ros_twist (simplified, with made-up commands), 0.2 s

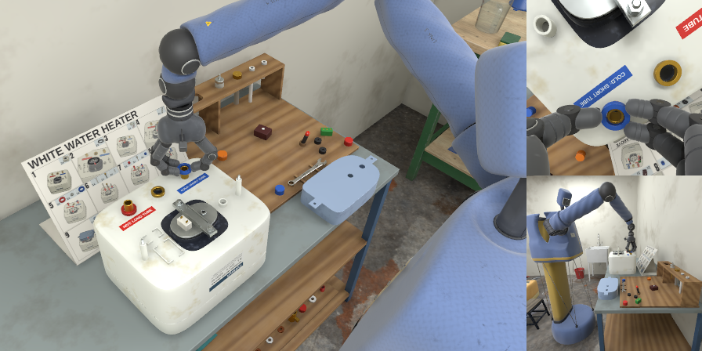R 759 12 225, -2 -1 -100, 59 81 -2, 26, tips 0 -26 158, 15 22 159, -15 23 160. Base. Camera -12 527 1113, 50 -52 -70, -67 -74 7

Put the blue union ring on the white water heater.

twist: {linear: {x: 0.001, y: -0.001, z: -0.024}, angular: {x: 0.00, y: 0.00, z: 0.00}}
gripper: {position: 0.011}
thumb: {thumb_x: 0.000, thumb_y: 0.000, thumb_z: 0.000}
index: {index_x: 0.000, index_y: 0.000, index_z: 0.000}
middle: {middle_x: 0.000, middle_y: 0.000, middle_z: 0.000}
cmd_vel: {linear: {x: 0.000, y: 0.000}, angular: {z: 0.00}}
